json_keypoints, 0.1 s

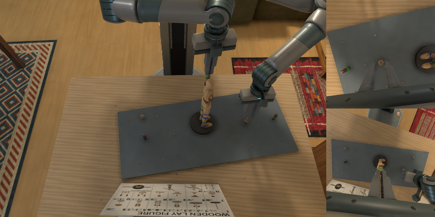R 584 114 380, 0 0 -100, -16 99 0, 5. L 621 321 96, 14 1 -99, 10 -99 0, 26. Base. Camera 1128 7 1089, -48 -6 -88, -3 100 -6
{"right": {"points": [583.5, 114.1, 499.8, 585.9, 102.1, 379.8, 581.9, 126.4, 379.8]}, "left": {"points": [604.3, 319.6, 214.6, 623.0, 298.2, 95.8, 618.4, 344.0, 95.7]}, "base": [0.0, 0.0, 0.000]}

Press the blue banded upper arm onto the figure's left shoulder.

{"right": {"points": [584.2, 114.4, 494.9, 586.2, 104.4, 374.9, 582.9, 124.5, 374.9]}, "left": {"points": [603.6, 319.3, 198.3, 622.4, 297.9, 79.5, 617.7, 343.7, 79.4]}}
